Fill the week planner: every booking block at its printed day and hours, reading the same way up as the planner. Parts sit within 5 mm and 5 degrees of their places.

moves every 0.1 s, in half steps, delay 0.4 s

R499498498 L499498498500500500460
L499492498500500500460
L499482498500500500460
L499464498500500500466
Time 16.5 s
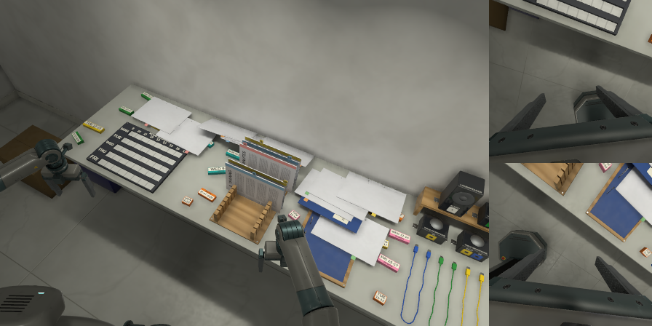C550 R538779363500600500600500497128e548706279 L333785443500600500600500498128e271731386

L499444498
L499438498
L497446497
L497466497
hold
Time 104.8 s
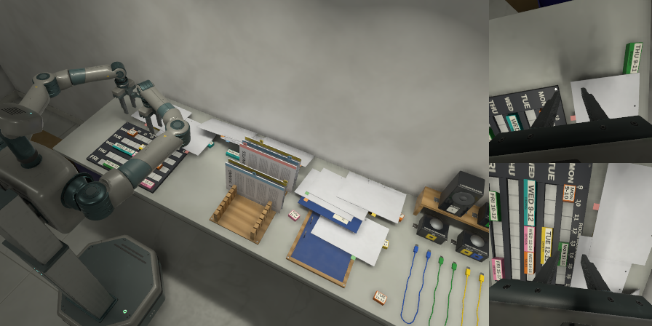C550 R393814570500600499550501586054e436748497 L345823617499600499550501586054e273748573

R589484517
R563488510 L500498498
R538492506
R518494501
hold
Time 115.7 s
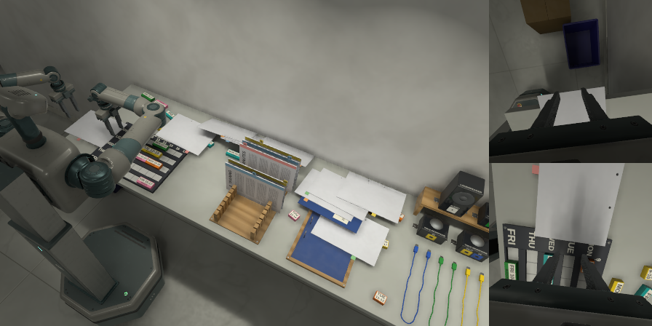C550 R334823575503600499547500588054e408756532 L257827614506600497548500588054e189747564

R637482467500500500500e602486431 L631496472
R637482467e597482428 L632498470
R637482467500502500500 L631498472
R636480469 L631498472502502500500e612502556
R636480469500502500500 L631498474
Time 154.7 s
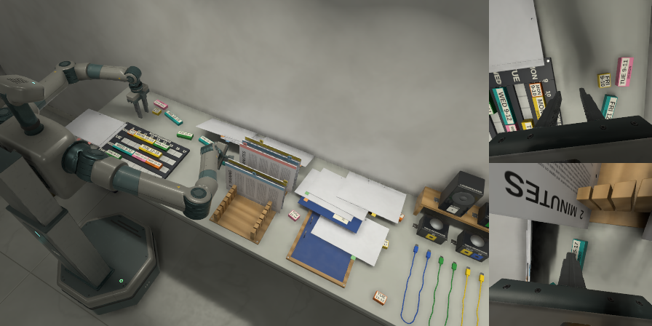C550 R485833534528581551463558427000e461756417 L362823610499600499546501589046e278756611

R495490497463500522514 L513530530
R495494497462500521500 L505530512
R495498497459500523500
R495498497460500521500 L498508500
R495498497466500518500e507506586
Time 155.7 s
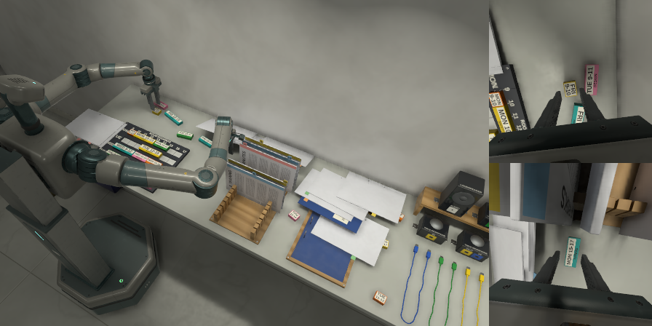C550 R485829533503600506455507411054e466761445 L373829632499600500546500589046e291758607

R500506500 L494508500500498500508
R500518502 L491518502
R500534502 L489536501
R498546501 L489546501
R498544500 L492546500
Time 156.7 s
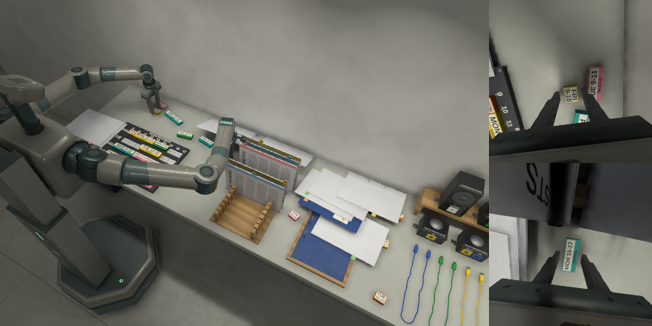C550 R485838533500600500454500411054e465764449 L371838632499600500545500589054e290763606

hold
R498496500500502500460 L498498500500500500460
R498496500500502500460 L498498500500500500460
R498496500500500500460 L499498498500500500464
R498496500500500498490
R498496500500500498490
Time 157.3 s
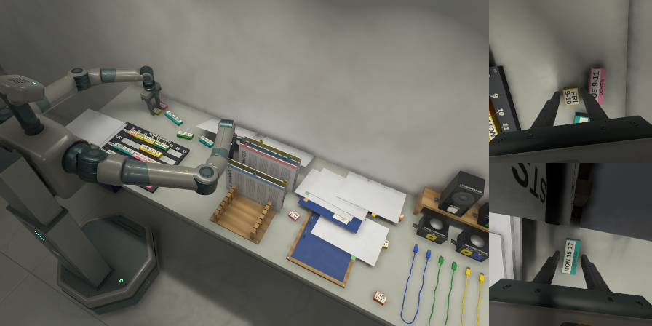C550 R484839533500600500454500411054e465765449 L371839632500600500545500590054e290763606

R498498500500500500490
hold
hold
R496492499 L498492500
R496484499 L498482500
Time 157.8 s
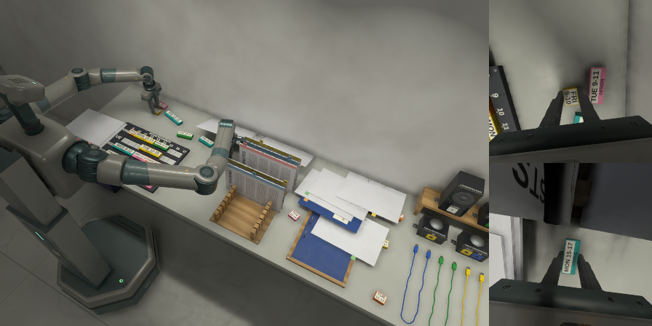C550 R485839533500600500454500411035e465765449 L371839632500600500545500590035e290763606

R498464500 L496462499
R498444500 L495438497
R498418500 L488424482
R496396499 L479422460
R492382500 L464436433
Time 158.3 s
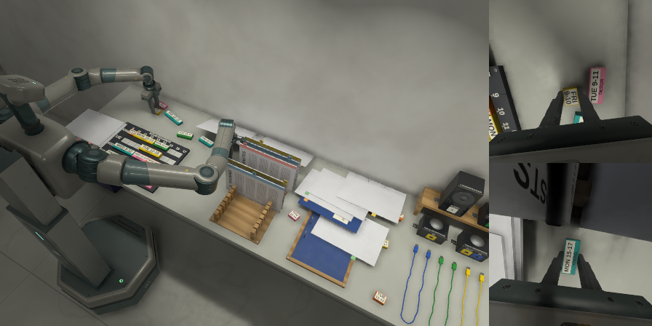C550 R485838533500600500454500411035e465764449 L371838632500600500545500590035e290762606

R484380504e505458514 L450462407498502500500
R464398513 L440482388
R435426527 L436494378498502501500
R408458538 L435498374
R391480546500502500500 L435500374
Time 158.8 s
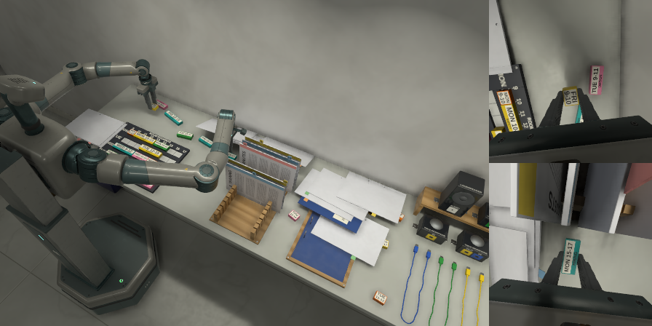C550 R484819533500600500454500411035e466758450 L368824625500600501545499589035e282755610

R382492550 L435500374
R379498552 L435500374
R377500551 L435500374
R377500551e490508578 L436502372498502501500
R377500551 L433502373e498508500
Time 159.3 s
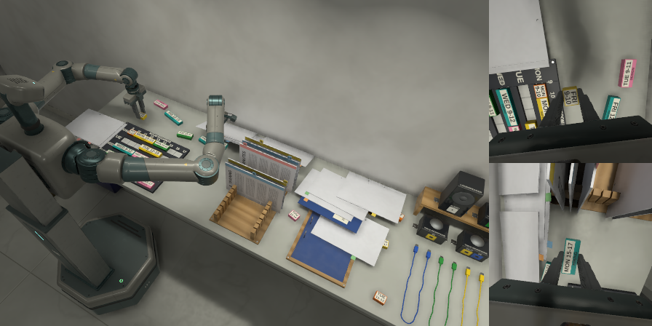C550 R468807540500600500453500412035e466756457 L356822599500600501546499589035e271757612

R379500552500502500500 L433500373
R387502547 L435498374
R401502541 L437500374
R424500532 L442500382
R447498521e487502544 L448500396
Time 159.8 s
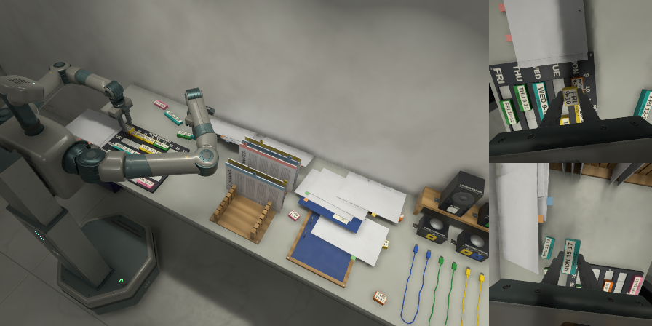C550 R443808551501600500453500412035e464757472 L343823572500600501546499589035e269759612

R468498512e494494523 L457500417
L470500441
L480500464
L490500483500502500500
L494498492
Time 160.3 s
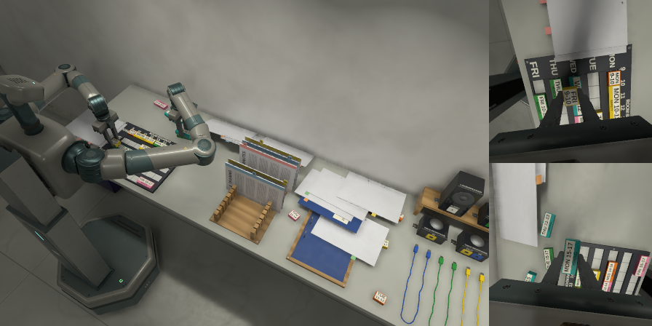C550 R426808558501600500452500412035e461759483 L332823550500600501546499589035e275761611

L497498497
hold
hold
hold
hold
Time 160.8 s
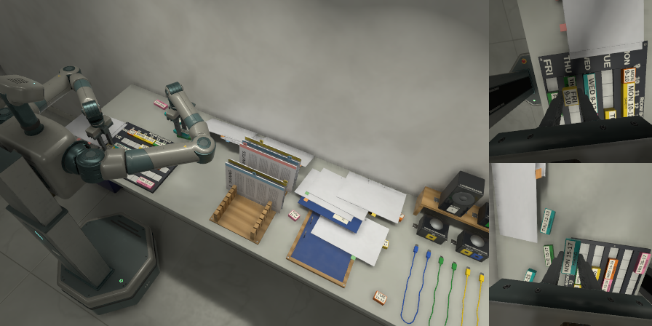C550 R424808558500600500452500412035e461758484 L328823542500600500547500588035e279763610

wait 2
B496502500
B485507500
R495496497 B472512499
R489492493 B465514499
R491492494 B469513500
B482508500
hold
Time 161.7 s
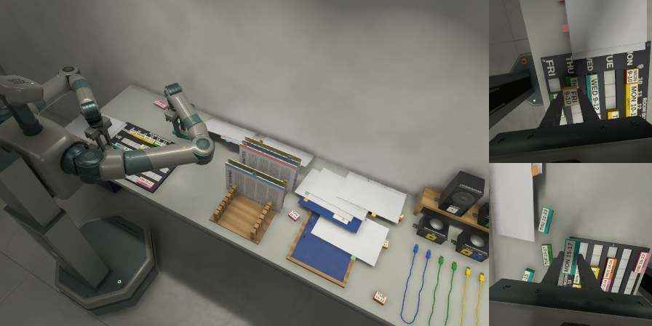C550 R420809555500600499452499412035e456758480 L324823538499600500547500588035e274763606

hold
hold
hold
hold
hold
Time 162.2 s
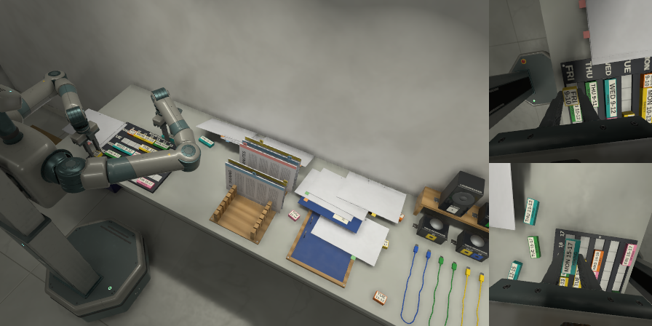C550 R411808548501600500452500412035e448758473 L315823532500600501547499588035e266763599

hold
hold
hold
hold
hold
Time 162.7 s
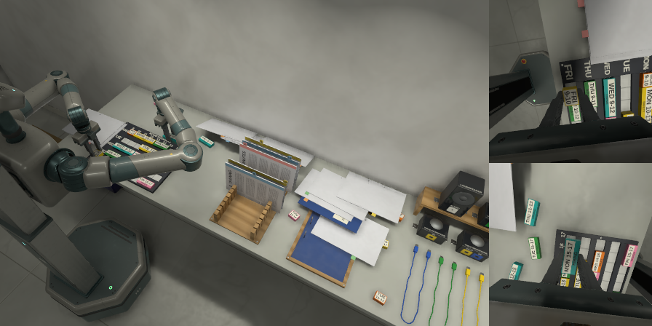C550 R412808548500600500452500412035e448758474 L316823532500600501547500588035e267763600

R496504499 L498506500
R498514500 L498514500
R498532500 L496530499
R498548500 L496538499
R496566499 L497538497
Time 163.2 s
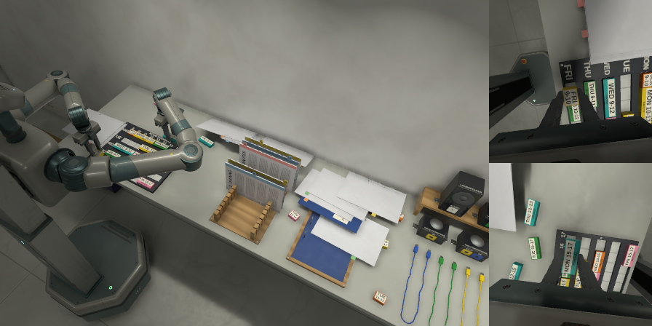C550 R412808548500600500452500412035e448758474 L316823532500600500547500588035e267763600

R496580499 L498530500
R496578499 L498516500
R496570499
R496550499
R496532499
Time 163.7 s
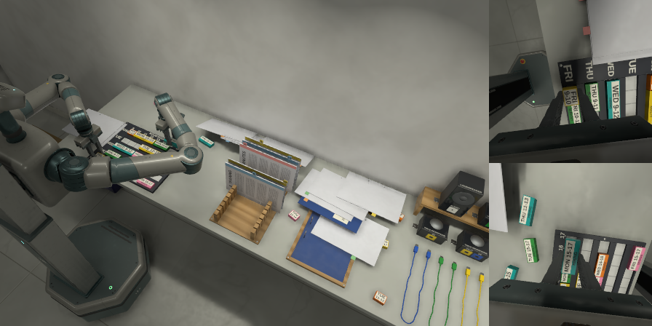C550 R412820548500600500452500412035e448764473 L316830532500600500547500588035e266769599

R496516499
hold
hold
hold
hold
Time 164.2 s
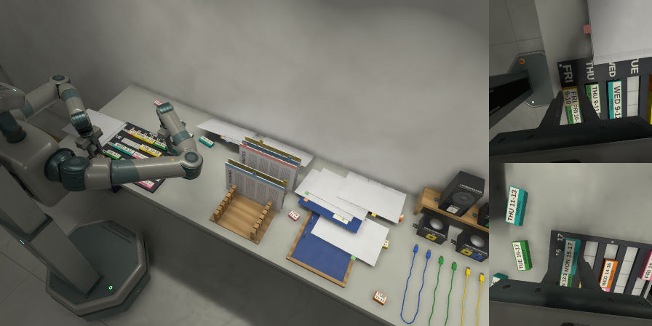C550 R411831548500600500452500412035e447769472 L316831532500600500547500588035e265769599

L499504498
L500510498
L500514498
L500514498
L503512497
L506508493
L505510495
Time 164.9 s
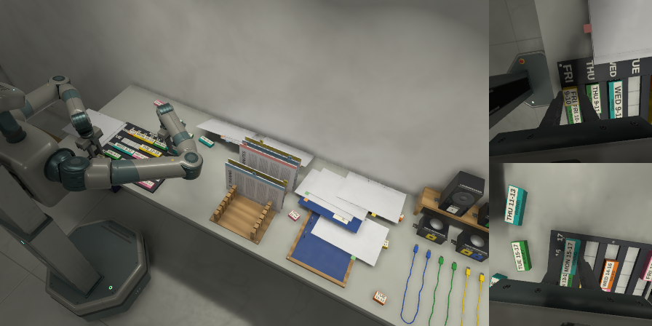C550 R411831548500600500452500412035e447769472 L316832532500600500547500588035e265771599

L503512497
L498514500
L496512501
L494508500
hold
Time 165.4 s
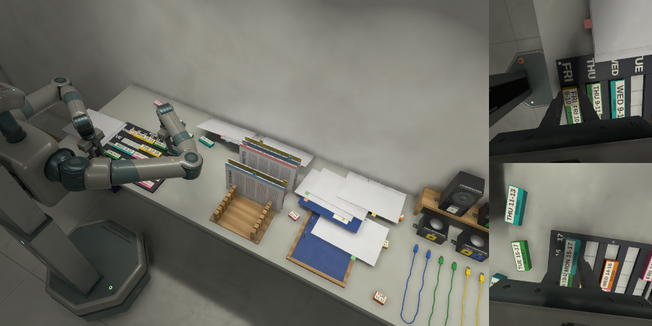C550 R411831548500600500452500412035e447769472 L317835531500600500547500588035e266773598

hold
hold
R502498499
R504498499500498500500
R502502499
R500508500
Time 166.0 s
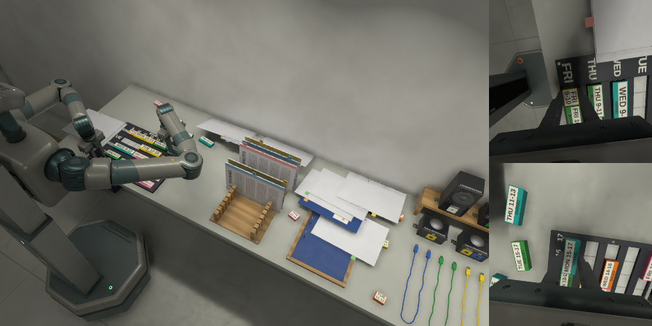C550 R411831548500600500452500412035e447769472 L317837531500600500547500588035e265774598

R498514500
R496514499
R489512503
R484508506
R484508506
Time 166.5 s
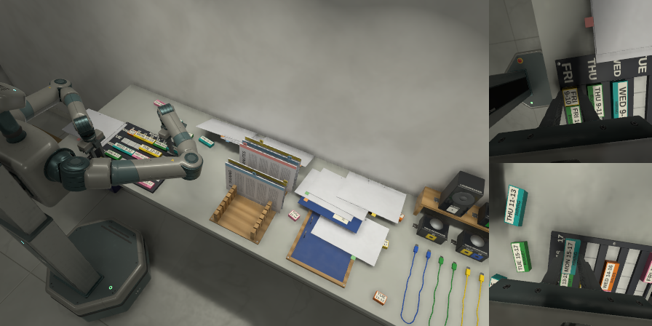C550 R412832548500600500453500412035e447770471 L317837531500600501547500588035e265774598

R491510504
R496512499
R500512498
hold
hold
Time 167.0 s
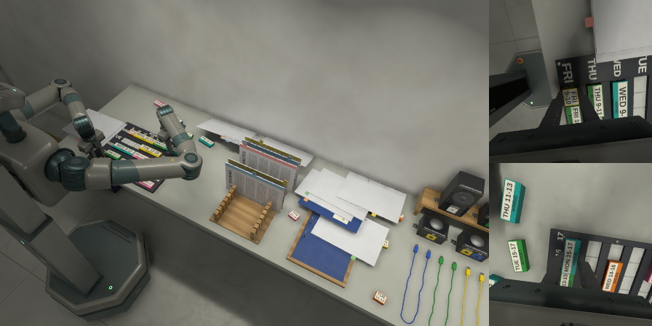C550 R410835549500600500453500412035e446772473 L317837531500600500547500588035e265774598

hold
hold
R498498500500500500519 L498498500500502500519
hold
L498498500500500500500
hold
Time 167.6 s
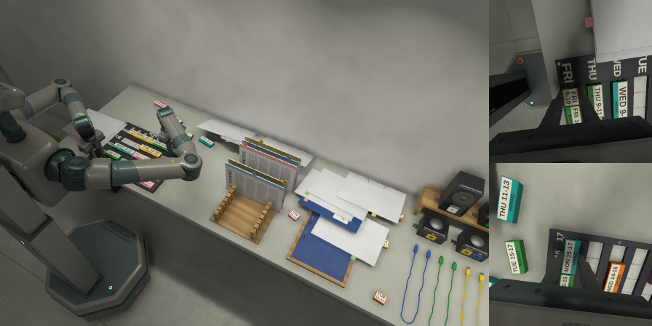C550 R411837549500600500453500412035e446773472 L317837531500600501547500588035e265774598

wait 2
R499492498 L498494500
R499482498e503484503 L498484500
R498464500500498498500e505476505 L498464500
R496444501500494498500 L498442501500498500500
R492436506500482500500 L502432517500484500500
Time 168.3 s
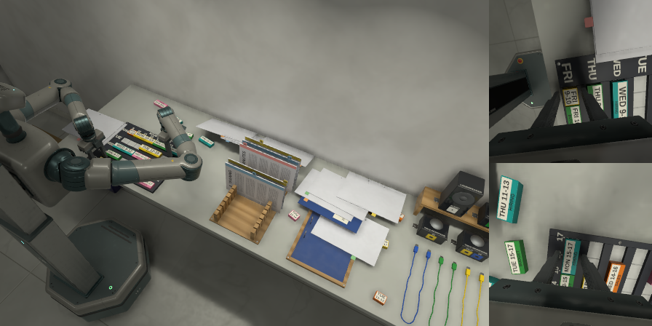C550 R411837549500600500453500412054e446773472 L317837531500600500548500588054e265774598

R488438514500462500500 L506434541500466500500
R484452523500440500500 L511452571500442500500
R478466529500422500500 L515472595500424500500e431474517
R477480533498412500500 L517488610500412500500e424486515
R475490535500406500500 L520496615500408500500e431490511
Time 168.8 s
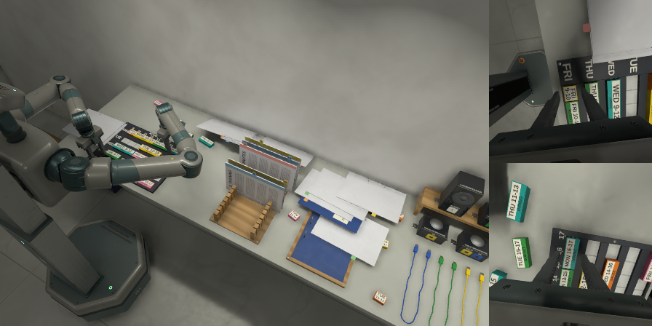C550 R410828550500600500459500409054e447767474 L317827533500600501543500590054e265766600

R475496535500406500500 L520498617502406499500
R475498535500404500500 L520498617502406499500
R476498535500404500500 L520498617502404499500
R475496535500404500500 L519500618502404500500
R475498533500404500500 L522500617502404500500
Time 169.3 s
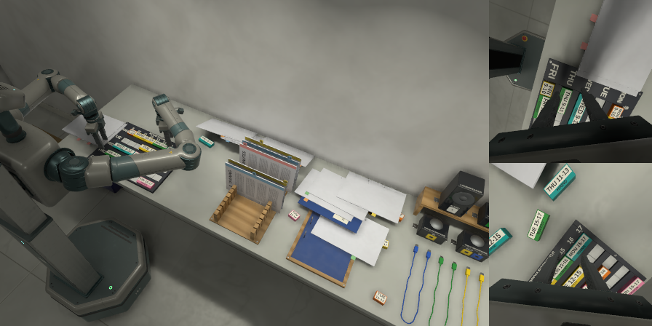C550 R406823556500600500510500400054e445764480 L320823552499600499493500600054e253762602

R475498533502404500500e481490541 L522498617502406499500
R477498533502404500500 L522498617502406499500
R476498535502402500500 L522498617502406499500
R476496535502402499500 L522498617502404500500
R475498535500404498500 L520498617502404500500
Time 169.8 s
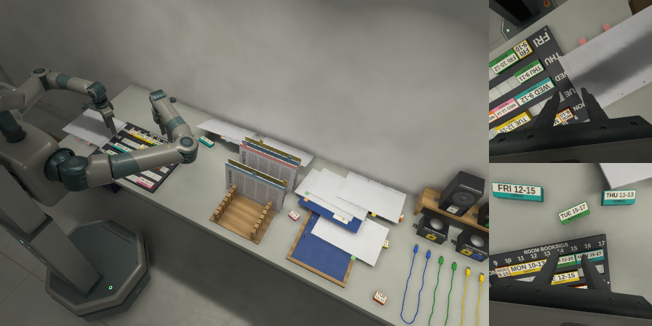C550 R401823563500600500573500431054e441763489 L325823577499600499430500571054e245762603

R475498535500404498500 L522498617502404500500e525490500
R475498535500404500500 L522498617502406499500
R477498533500404500500 L522498615504406499500
R477498533500404500500e476488537 L522498615504406499500
R477498533502404500500 L522496607504412501500
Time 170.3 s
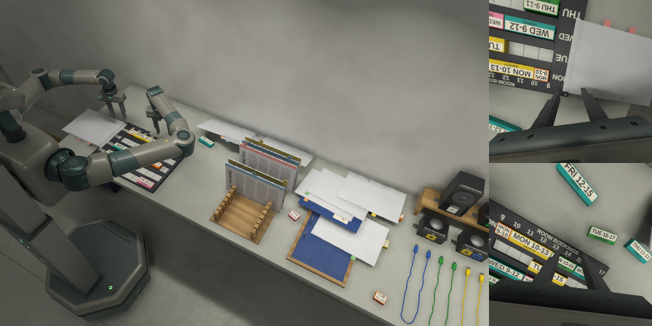C550 R396823572500600500600500503054e436761498 L329823605499600498400499500054e246762603

R477498533502404500500 L519496596502424500500
R477498531502410500500 L515498572502440500500
R478496528500420500500 L510498550502458499500
R484496521500438500500 L507498529502474499500
R488496514500456500500 L503496513
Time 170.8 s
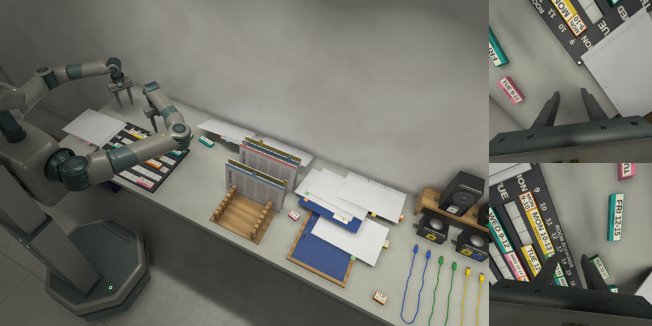C550 R391823579500600500578500562054e432759504 L333823628500600499419499441054e252760603

R494498507502474500500
L500498498502500500500
L500498498
hold
hold
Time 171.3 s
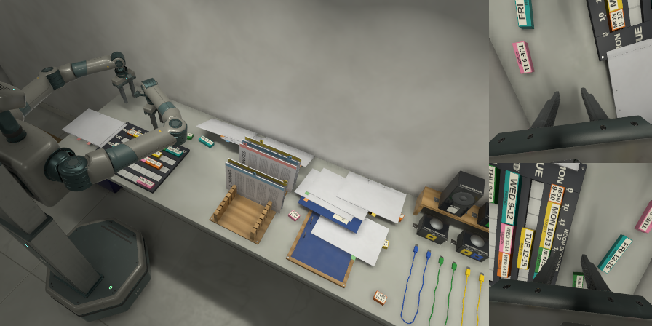C550 R387823584499600499534501594054e428758510 L335823639500600499441499419054e258759602

R498498500
hold
hold
hold
L501496496
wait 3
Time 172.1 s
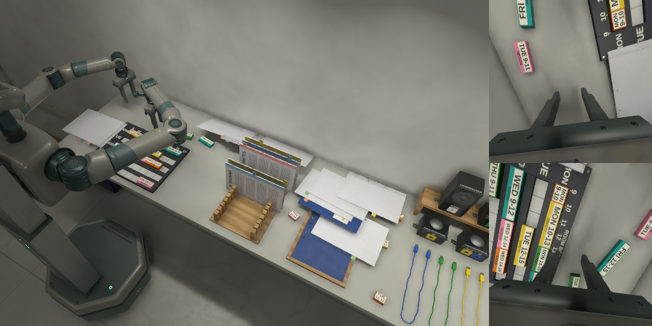C550 R387823585499600500529500596054e428758510 L335823639500600499441500419054e258759602

L499498498
hold
B500499500
B504492500
B510479500
R505500497500500500500 B517466499
B522456499
B524452498
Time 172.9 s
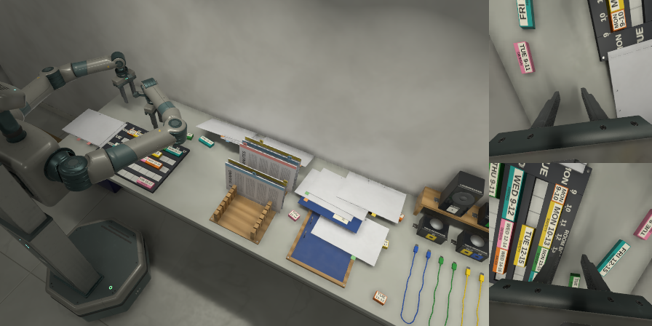C550 R387823585499600500529500596054e429758510 L336823639500600499441500419054e260759602

B522454499
B518462499
B512475499
B505490499
hold
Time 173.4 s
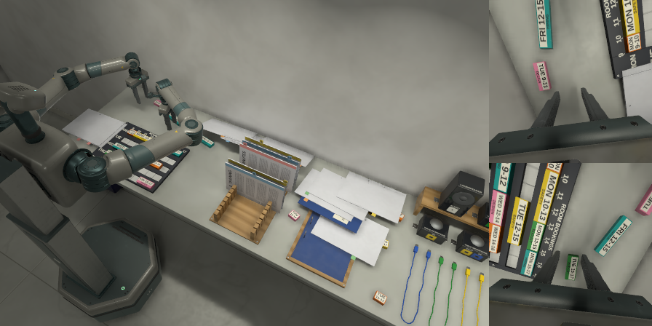C550 R409823584499600500530500596054e449758509 L358823638500600499441499420054e281759601

hold
hold
hold
hold
hold
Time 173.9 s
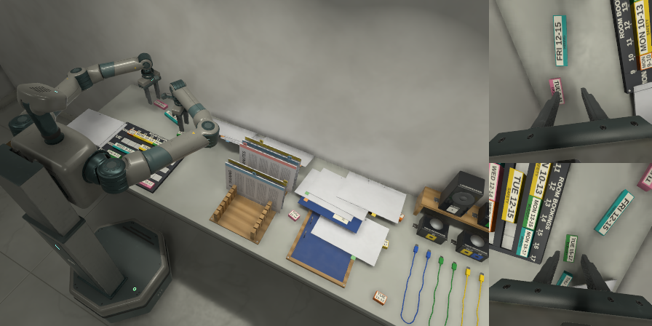C550 R422823583499600500530500595054e462758508 L371823637500600499441499420054e293759601

hold
hold
R499506498 L502498507505500497460
R500518498 L510500517510500494460
R501540496 L520502536515500491467
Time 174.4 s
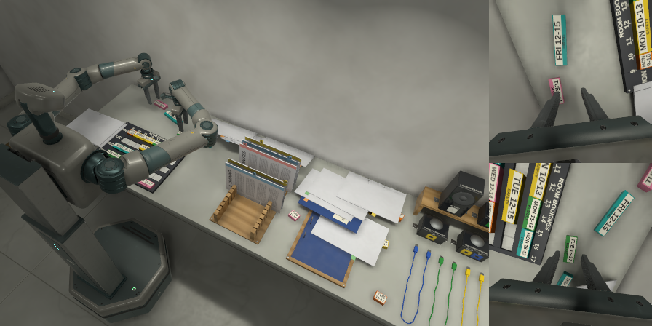C550 R422823583499600500530500595054e462758508 L371823637500600499440499420054e293759601

R501554496500498500500 L524506550517500492500
R501564496 L526512550517500492500
R501564496 L520520542517500492500
R499550496 L511524528517500490500
R499536498 L505522514517500492500
